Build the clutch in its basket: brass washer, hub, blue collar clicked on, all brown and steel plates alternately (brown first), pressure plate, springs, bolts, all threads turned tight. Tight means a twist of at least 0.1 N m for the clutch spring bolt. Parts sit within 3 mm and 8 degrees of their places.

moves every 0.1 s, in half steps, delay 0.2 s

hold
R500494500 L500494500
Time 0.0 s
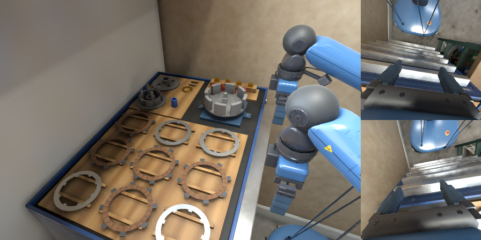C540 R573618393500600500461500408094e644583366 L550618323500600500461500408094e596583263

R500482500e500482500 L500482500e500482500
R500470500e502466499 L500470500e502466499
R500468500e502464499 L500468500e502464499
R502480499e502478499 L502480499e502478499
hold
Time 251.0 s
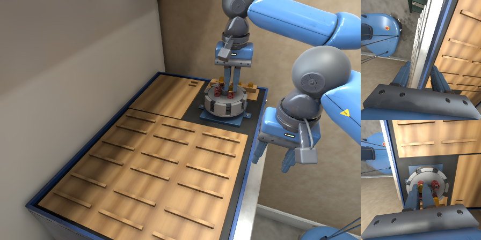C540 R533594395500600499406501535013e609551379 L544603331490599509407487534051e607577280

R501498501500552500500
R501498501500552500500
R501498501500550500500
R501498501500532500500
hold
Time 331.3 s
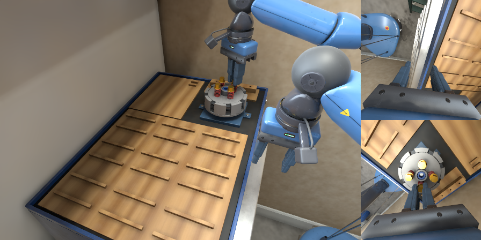C540 R537594404500600500446500584014e613553382 L544603331490599509407487534051e607577280

hold
hold
R500498500
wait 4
R500494500
R501486501
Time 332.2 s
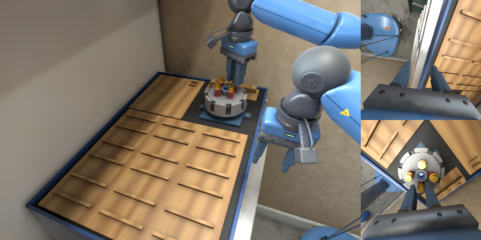C540 R537594404500600500447500585025e612553382 L544603332490599509407487534051e607577280

R503474503500494500500
R507468507501488501500
R514470519504474507500
R522478531506456510540
R533488546508436509540
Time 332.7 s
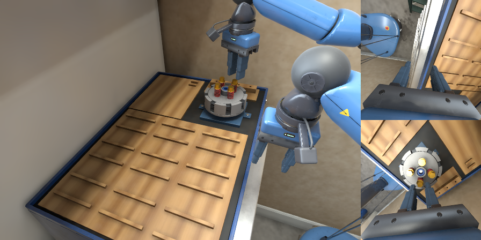C540 R538588405499600501441499581025e612552383 L544603331490599509407487534051e607577280

R539496556509424508540
R542502559510418502540
R542502559511416498529
R535502552510426499500
R527502540508442500500
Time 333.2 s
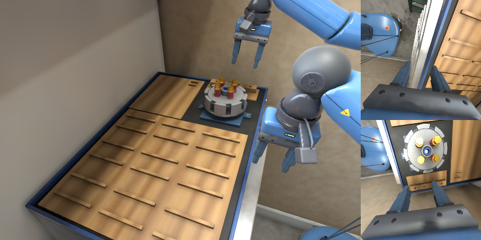C540 R548586419490599505404490528063e621558387 L544603332490599509407487534051e607577280

R518498527507462502500
R509500513504480502500
R504500504503492500500
hold
hold
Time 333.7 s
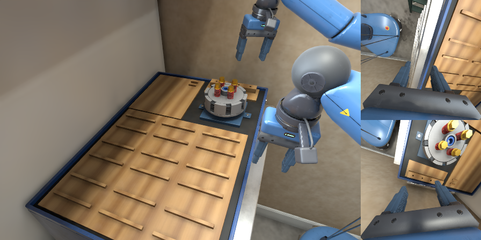C540 R554587427487599506401488488071e626561390 L544603332490599509407487534051e607577280

hold
hold
hold
hold
hold
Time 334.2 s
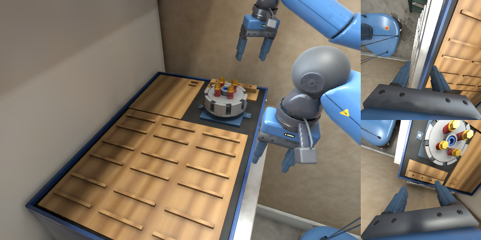C540 R554587427488599507401488487071e626561389 L544603332490599509407487534051e607577280

hold
hold
hold
hold
hold
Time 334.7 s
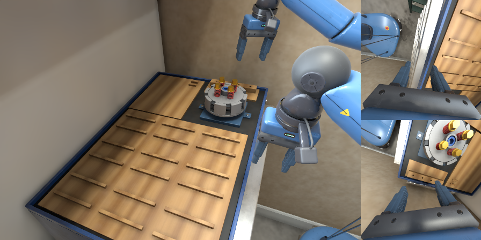C540 R554587427488599507401488487071e626561389 L544603332490599509407487534051e607577280

done
